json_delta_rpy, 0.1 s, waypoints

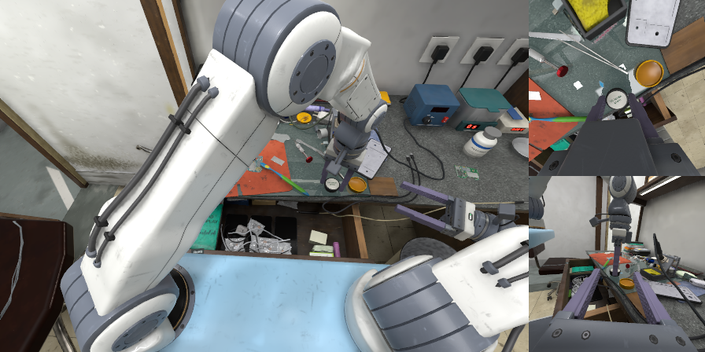R 538 -307 78, 42 91 0, 91 -42 1, 62. L 605 -160 26, 0 0 -100, -43 -90 0, 42. Camera 233 4 566, 58 3 -81, 6 -100 0

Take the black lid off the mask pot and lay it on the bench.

{"right": {"position": {"x": -0.1, "y": 0.6, "z": 0.0}}, "left": {"position": {"x": -3.6, "y": -7.4, "z": 34.8}, "rotation": {"roll": 0.2, "pitch": 0.0, "yaw": 0.2}, "grip": 0.40}}
